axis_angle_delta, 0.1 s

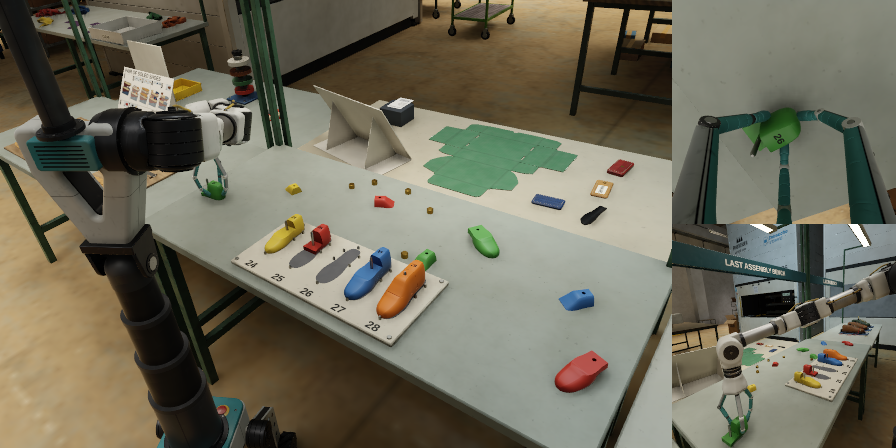R 652 55 31, 0 0 -100, -100 -4 0, 46, tips 0 -30 199, 24 14 199, -26 16 199. Base. Camera -852 -715 954, 80 19 -57, 16 -98 -10

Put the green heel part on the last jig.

position: -1.0 -1.5 3.9; rotation: 0.02 0.03 1.00 2.5; gripper: 3.1; thumb: 0.0 1.4 -0.3; index: -1.7 -1.0 -0.5; middle: 1.7 -1.1 -0.5
base: 0.0 0.0 0.0
